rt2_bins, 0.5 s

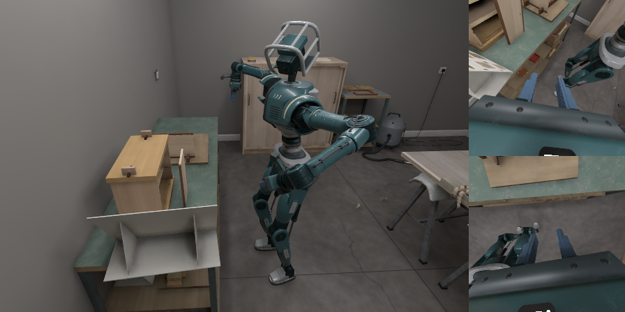R 244 -426 335, 15 0 -99, 0 -100 0, 38. L 294 491 293, 18 -77 -61, -97 -23 0, 38. Base. Camera 573 1223 840, -18 -85 -49, -98 20 0

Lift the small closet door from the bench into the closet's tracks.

0 128 128 128 128 128 128 167 128 128 128 128 128 128 167 123 132 133
